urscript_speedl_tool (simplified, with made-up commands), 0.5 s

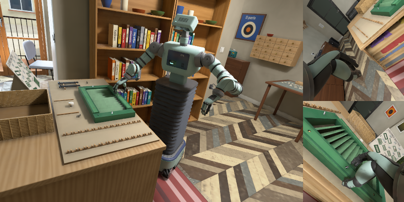R -168 520 1266, -2 100 0, -86 -1 -50, 53, tips 13 7 104, 20 71 105, 5 74 105. L 370 437 914, 0 100 0, 77 0 64, 12, tips 12 -27 104, 20 -51 105, 6 -52 105. Base. Camera 600, 5 40 91, 99 -13 0

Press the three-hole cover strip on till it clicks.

right: speedl(in_tool([-0.020, -0.031, 0.041, 0.02, 0.02, 0.00]), a=5)
right: rq_move(90)
right: set_thumb([0.000, 0.000, 0.000])
right: set_index([0.000, 0.000, 0.000])
right: set_middle([0.000, 0.000, 0.000])
left: speedl(in_tool([0.000, 0.001, 0.000, 0.00, 0.00, 0.00]), a=5)
left: rq_move(218)
left: set_thumb([0.000, 0.000, 0.000])
left: set_index([0.000, 0.000, 0.000])
left: set_middle([0.000, 0.000, 0.000])
set_base([0.001, 0.000, -0.001])
